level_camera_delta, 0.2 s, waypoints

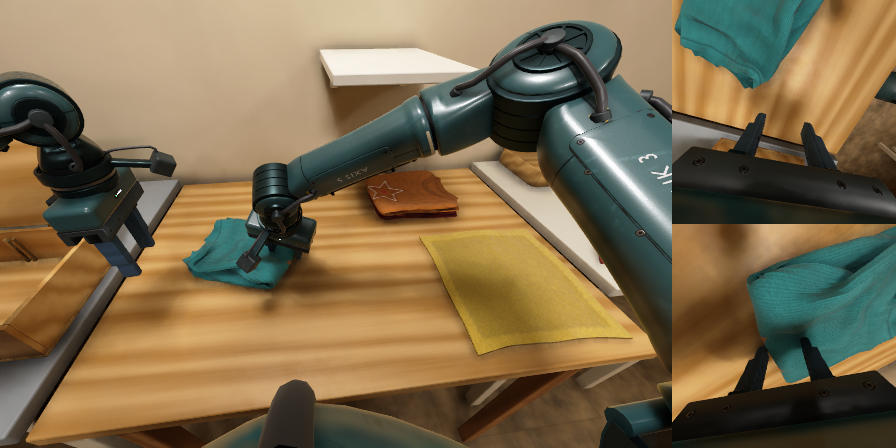R -104 383 373, -11 92 37, -96 -19 19, 46. L -301 287 270, -1 100 -1, 21 0 -98, 50. Base. Head -8 40. Camera 1186, 0 64 76, 100 0 0

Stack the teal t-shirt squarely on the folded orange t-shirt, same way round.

R499506502500500500500 L500500500500500500500 B500500500 E500501
